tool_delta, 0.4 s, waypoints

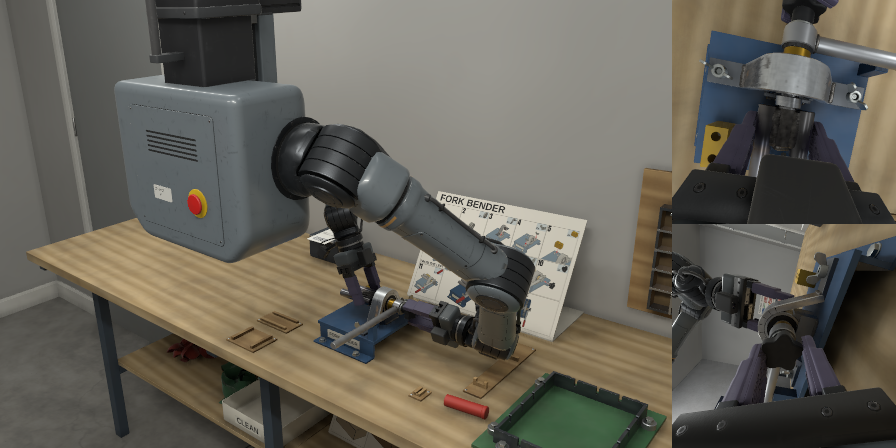R 156 733 1420, -76 0 65, 26 92 30, 40. L 54 728 1510, 29 92 -25, -66 0 -75, 59. Base. Camera 818, -1 34 94, 100 3 0

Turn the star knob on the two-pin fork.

R502500500500501585492 L501499498500500501488 B500500500
